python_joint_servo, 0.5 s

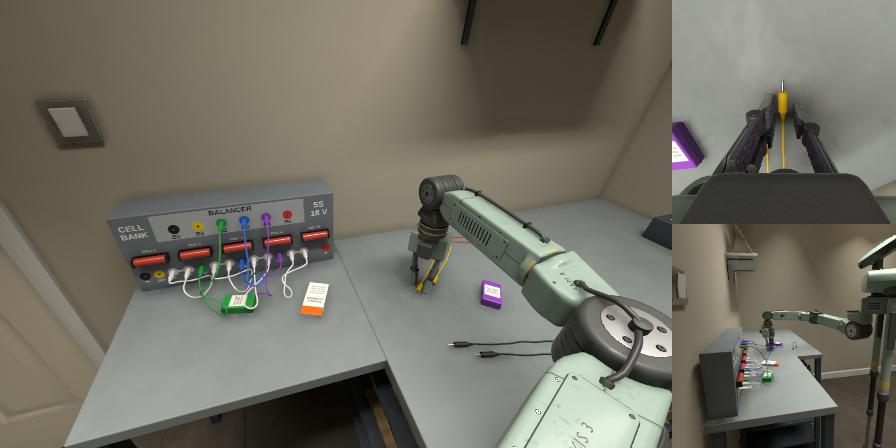R joints 44 98 -88 79 99 -95 -127, 812 -42 19, -4 1 -100, 30 95 0, 22. Torso joints 567. Base. Camera 242 24 519, 82 23 -53, 27 -96 0
arm.servo_j([0.765, 1.707, -1.530, 1.371, 1.725, -1.663, -2.222])
arm.gripper.move(0.022)
torso.move(0.567)
base.move(0.000, 0.000, 0.000)

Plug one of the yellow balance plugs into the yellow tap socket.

arm.servo_j([0.763, 1.707, -1.530, 1.368, 1.724, -1.662, -2.223])
arm.gripper.move(0.000)
